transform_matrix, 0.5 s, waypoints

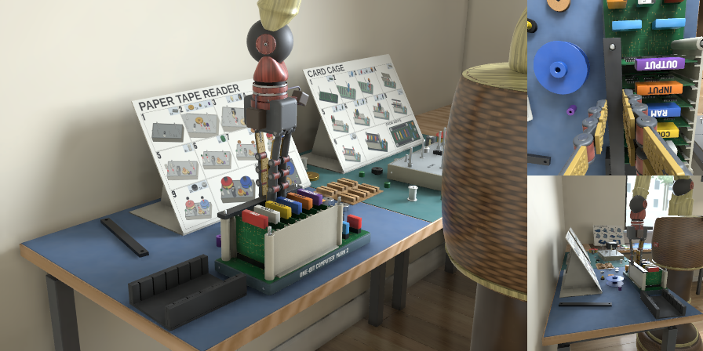R 466 223 131, 0 0 -100, -100 9 0, 19. Base. Camera -224 1118 538, 59 -74 -32, -79 -62 -1
matrix: -0.094 -0.996 0.001 0.466 -0.996 0.094 0.000 0.223 0.000 -0.001 -1.000 0.131; gripper: 0.019
base: 0.000 0.000 0.000

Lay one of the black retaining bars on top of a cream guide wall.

matrix: -0.094 -0.996 0.002 0.465 -0.996 0.094 0.000 0.223 0.000 -0.002 -1.000 0.128; gripper: 0.034
